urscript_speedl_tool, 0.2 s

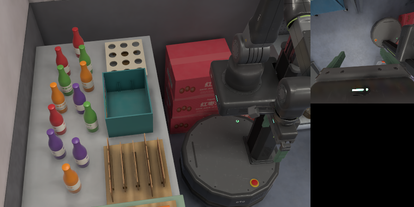R 340 898 546, 0 100 0, -9 0 100, 110. Base. Camera 1238, 0 79 61, 100 0 0

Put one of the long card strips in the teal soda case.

speedl(in_tool([0.011, -0.002, 0.004, 0.00, -0.01, 0.00]), a=5)
rq_move(0)
set_base([0.161, 0.104, 0.09])
